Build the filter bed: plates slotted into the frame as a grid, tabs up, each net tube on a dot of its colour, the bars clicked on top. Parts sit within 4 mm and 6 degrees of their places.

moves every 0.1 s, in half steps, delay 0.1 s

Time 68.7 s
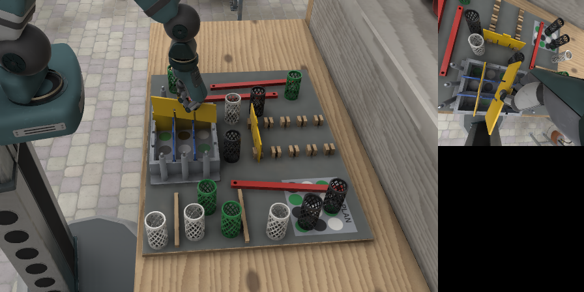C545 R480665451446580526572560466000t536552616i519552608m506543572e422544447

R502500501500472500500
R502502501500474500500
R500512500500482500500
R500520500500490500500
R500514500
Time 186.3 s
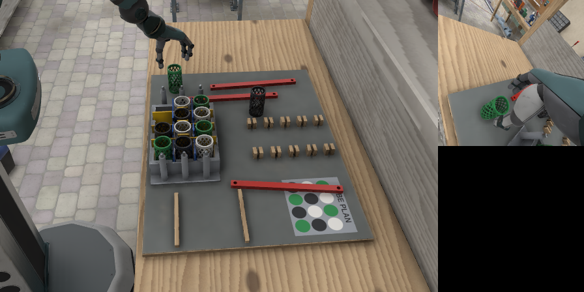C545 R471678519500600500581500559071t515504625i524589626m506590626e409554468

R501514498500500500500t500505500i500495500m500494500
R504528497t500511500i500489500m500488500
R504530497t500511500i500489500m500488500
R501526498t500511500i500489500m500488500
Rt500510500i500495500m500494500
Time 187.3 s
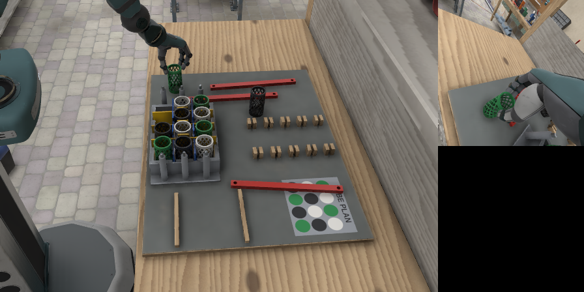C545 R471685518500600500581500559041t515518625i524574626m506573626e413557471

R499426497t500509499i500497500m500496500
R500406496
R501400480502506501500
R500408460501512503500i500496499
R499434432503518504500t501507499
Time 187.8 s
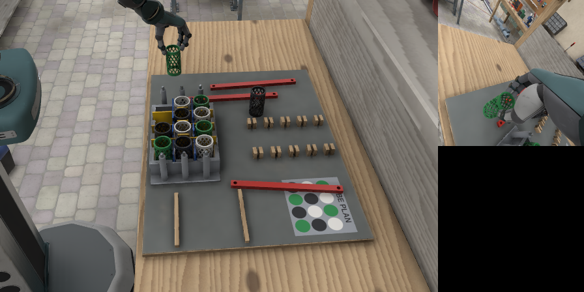C545 R471665517500600501582500558039t515519624i524573626m506573626e401548461

R499458410504526505500
R499480396506532505500
R497494391505534503500
R496502388505534503500
R497504386505536503500
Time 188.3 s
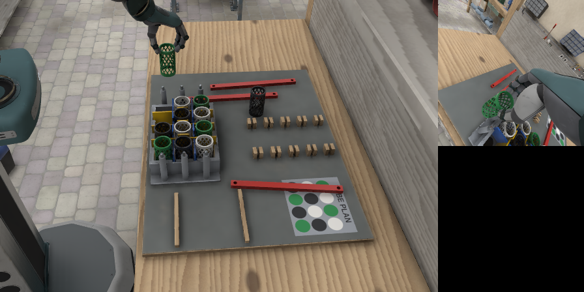C545 R470654494497600506593500536038t515519624i524574625m506571626e388542448

R498502389504536505500
R497504391505536503500
R495510399505534503500
R496520411504530502500
R499530436502522501500
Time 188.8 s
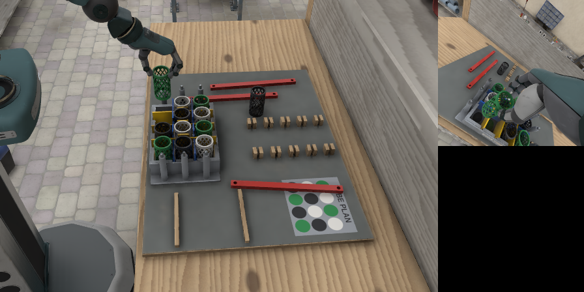C545 R468655467498599513600502505038t515519624i524574625m506571626e380541442

R500536464
R501524485500504500500
hold
hold
hold
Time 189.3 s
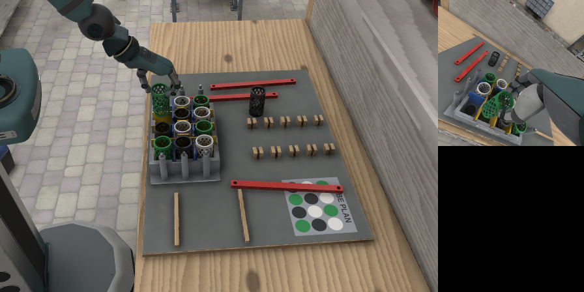C545 R468661459499599514600502494038t515519624i524574625m506571626e384541442

hold
hold
R499500497
R497502492501502498500
R498504490502504496500
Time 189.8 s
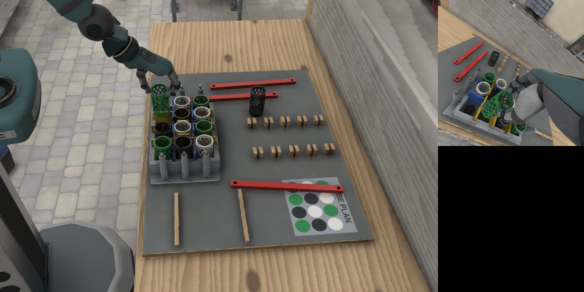C545 R468661459499599514600502494038t515519624i524574625m506571626e384541442

R499506493
R499510497
R500512500
R502512501
R503512499
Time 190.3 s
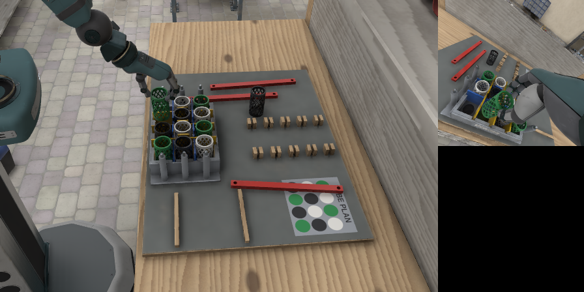C545 R468663458500599515600501492038t515519624i524574625m506571626e385541442

R503510499
R502508496500502500500
R503506495
R502506496498498499500
R504508502495492497500
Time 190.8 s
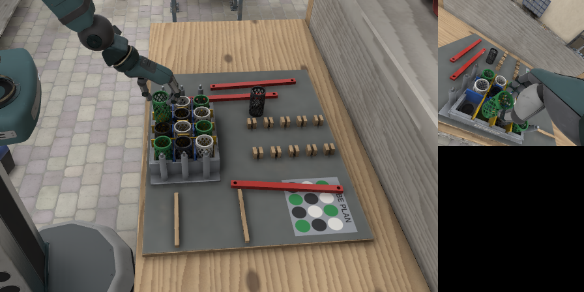C545 R468666457501599515600501492038t515519624i524574625m506571626e388542442

R502506505495492497500
hold
hold
hold
R501504503497494501500
R501508507494490499500
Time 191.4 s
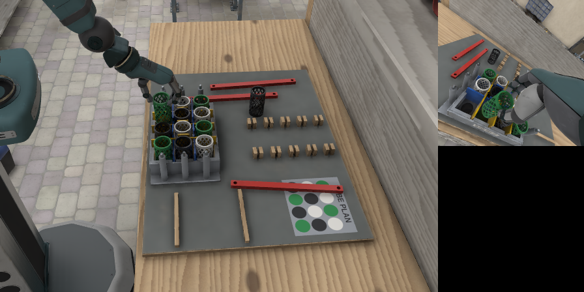C545 R469667457501599512600499496038t515519624i524574625m506571626e390542443

R500508509492486498500
R500508509490484497500
R499512511490484497500
R499520511492484498500
R498534508494488499500
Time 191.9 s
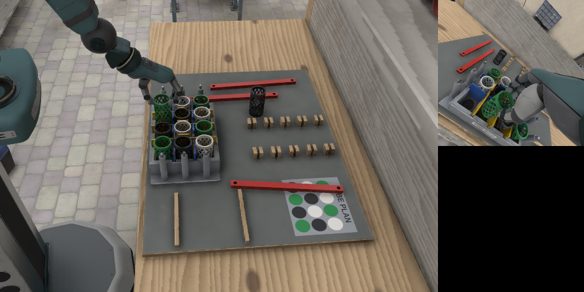C545 R469669459502600505600498509038t515519624i524574625m506571626e393543444

R498544504496494500500
R497544501
R497536501
R497520501
R499506502500500500500
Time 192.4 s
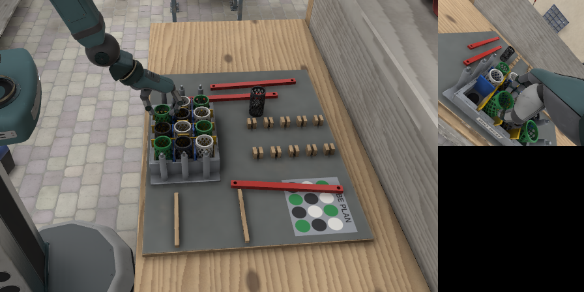C545 R468679460502600501599498515038t515519624i524574625m506571626e404547446

hold
hold
R500498500t501505499m500498499
Rt500502500i500499500m500499500
R500496500t500499500i500501500m500501500
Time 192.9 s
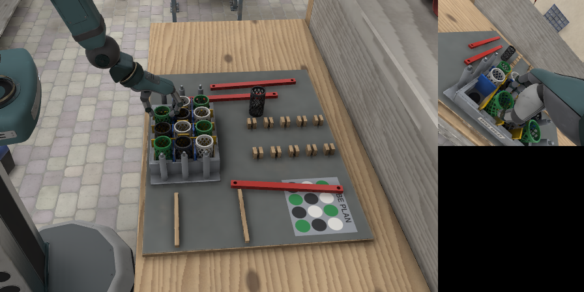C545 R468680460502600501599498515038t515519624i524573625m506571625e405547446

R500490500t500497500i500504500m500504500
R504474502t500495500i500505500m500506500
R512458506t500484500i500516500m500518500
R538456517500496500500t500488500i500513500
R565464531500494500500i499509500
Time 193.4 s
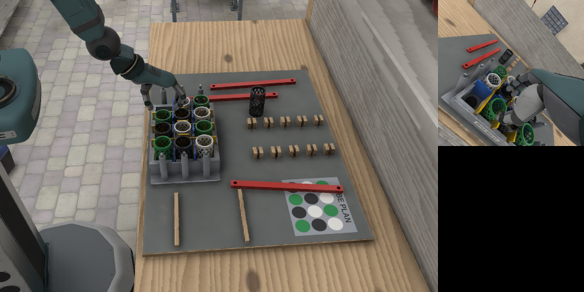C545 R470673461502600502599498515059t515509625i525584626m506582626e400545445

R583480540499494502500
R591494542499494502500m500501500
R592500545500494500500
R594500545500494500500
R594500545500494500500
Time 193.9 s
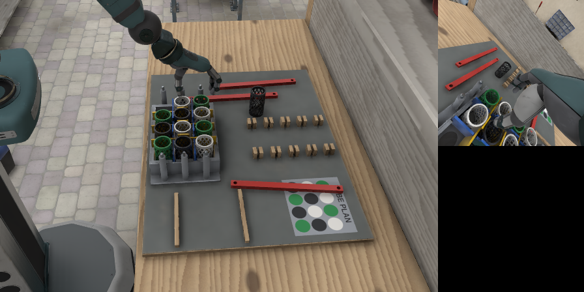C545 R493670472500600501598499521070t515504624i524589625m506590626e409549449

R592500545501494498500
R592500545501494498500
R592500545
R594500545500496500500
R590502544500496500500
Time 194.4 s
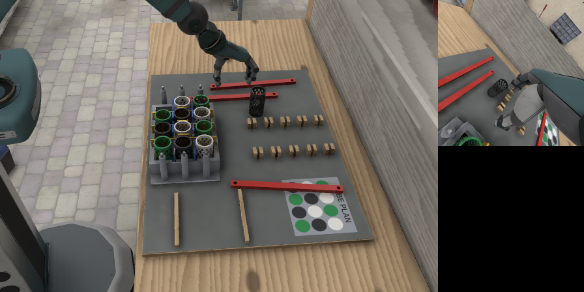C545 R518670483500600500597500525070t515504624i524589625m506590626e424560454

R581516539501496498500
R569532533
R544540520501498498500
R518538509
R504520502
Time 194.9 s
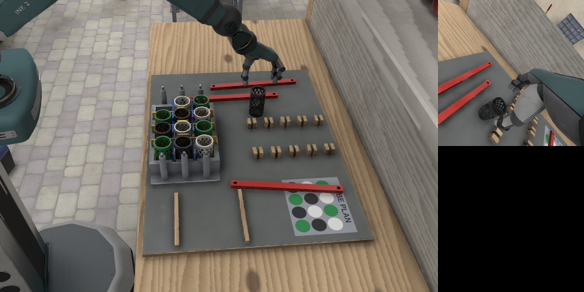C545 R536677492499600500596501528070t515504624i524589625m506590626e438575459

hold
hold
R496514498500500500500t500507500i500494500m500494500
R495528497t500513500i500488500m500488500
R495532497t500513500m500488500
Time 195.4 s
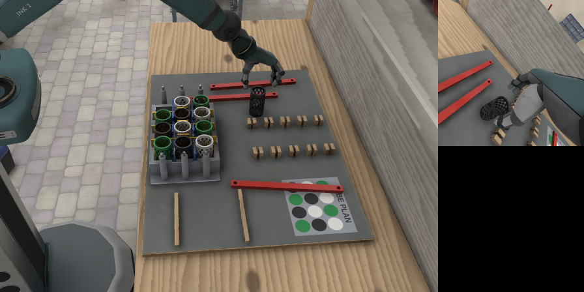C545 R536680492500600500596500528065t515507624i524586626m506587626e439577460

R498526499t500512500i500488500m500488500
R500514500t500501500i500499500m500499500
R500506500t500504500i500497500m500497499
Rt500499500
R499496497t500504499i500496499m500495499
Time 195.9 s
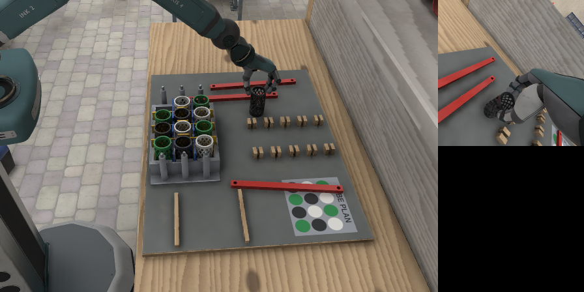C545 R535685492500600500596500528043t515518624i524576626m506576625e440580460

R501476498t500506499i500495499m500495499
R500450500
R500422500t500507500i500496500
R496406500t501507499m500496500
R480400494
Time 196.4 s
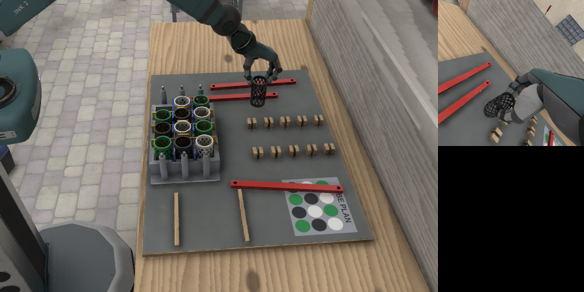C545 R535673491500600500596500528039t515519624i524573625m506574625e437575459

R460408491t501508499i499496500m500495500
R432432483
R410460479
R400482476499498502500
R396494474
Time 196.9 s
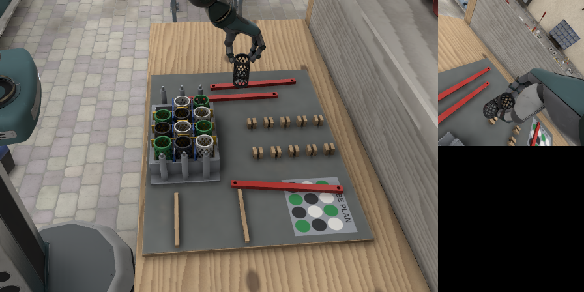C545 R519654488500600500596499528039t515519624i524573626m506573626e421558455

R396500476
R394502475500498500500
R394502475
R394502475499498502500
R394502475
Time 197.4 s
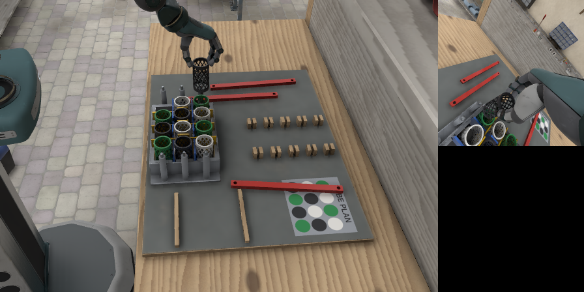C545 R491654481501600500596499529039t515519624i524573626m506573626e401546449

R397504477499498502500
R410522479
R428540483499498502500
R460548491
R487542498
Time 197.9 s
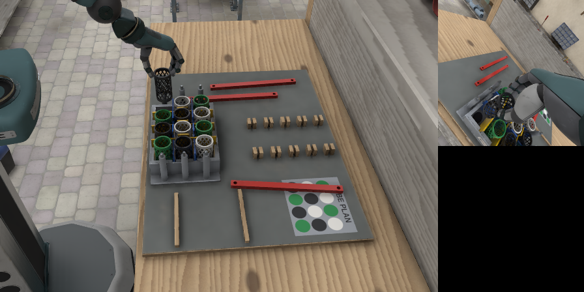C545 R467660475501600500595499531039t515519624i524573626m506573626e385541445

R499526502
hold
R498500499
hold
hold
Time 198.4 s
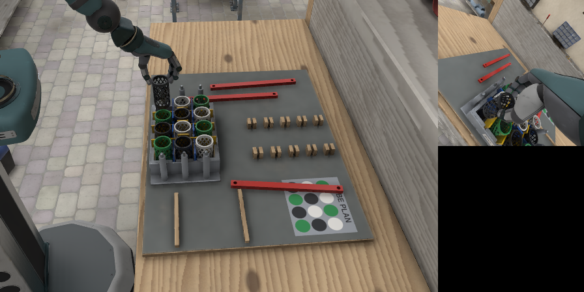C545 R466664475500600500595500531039t515519624i524573626m506573626e389542446

R501502503496494500500
R497506505494488499500
R498510504
R499510502498498499500
R500510500
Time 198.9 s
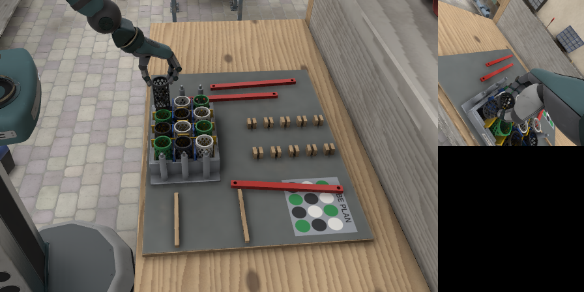C545 R466666476501600497593500536039t515519624i524573626m506573626e390542447

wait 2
R500500500
hold
R501502498
R505514496
R507528495500502500500
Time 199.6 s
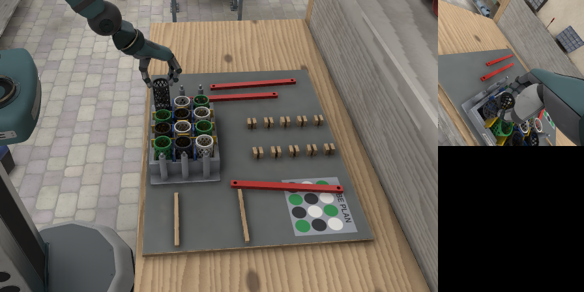C545 R466667476501600497593500536039t515519624i524573626m506573626e391543447

R506542496
R501548498
R497546501
R496536503
R497520501
